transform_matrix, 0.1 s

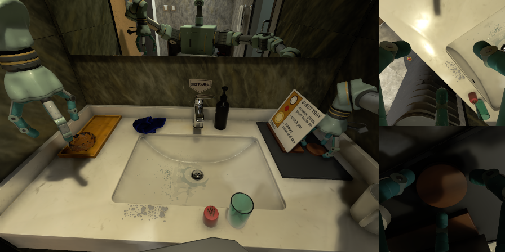R 515 -622 32, 0 0 -100, -38 93 0, 77, tips 0 -46 147, 40 23 147, -40 23 147. L 498 247 253, 0 0 -100, 94 -33 0, 88, tips 0 52 147, 45 -26 147, -45 -26 147. Base. Head -10 36. Camera 112 -17 503, 79 -14 -59, -17 -98 0
right matrix: -0.926 -0.379 -0.003 0.515 -0.379 0.926 -0.002 -0.622 0.004 -0.001 -1.000 0.032; gripper: 0.077; thumb: 0.000 -0.046 0.147; index: 0.040 0.023 0.147; middle: -0.040 0.023 0.147
left matrix: 0.331 0.944 -0.003 0.498 0.944 -0.331 -0.003 0.247 -0.004 -0.002 -1.000 0.253; gripper: 0.088; thumb: 0.000 0.052 0.147; index: 0.045 -0.026 0.147; middle: -0.045 -0.026 0.147
base: 0.000 0.000 0.000
head: -0.174 0.628

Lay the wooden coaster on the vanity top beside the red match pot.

right matrix: -0.926 -0.379 -0.003 0.515 -0.379 0.926 -0.002 -0.621 0.004 -0.001 -1.000 0.031; gripper: 0.078; thumb: 0.000 -0.046 0.146; index: 0.040 0.023 0.146; middle: -0.040 0.023 0.146
left matrix: 0.331 0.944 -0.003 0.499 0.944 -0.331 -0.003 0.247 -0.004 -0.002 -1.000 0.253; middle: -0.046 -0.026 0.147
